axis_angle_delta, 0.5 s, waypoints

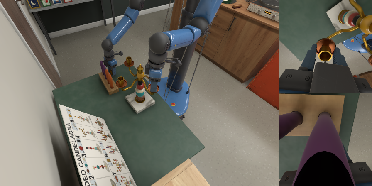R 518 -204 766, 0 0 -100, -5 -100 0, 43. L 568 242 1001, 0 0 -100, -79 -61 0, 43. Base. Camera 950 536 1519, -44 -46 -77, -72 69 0

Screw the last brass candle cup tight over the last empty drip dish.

right position: -0.1 0.0 -0.1; gripper: 2.2
left position: 0.0 0.0 0.1; rotation: 0.00 0.00 1.00 51.5
base: 0.0 0.0 0.0
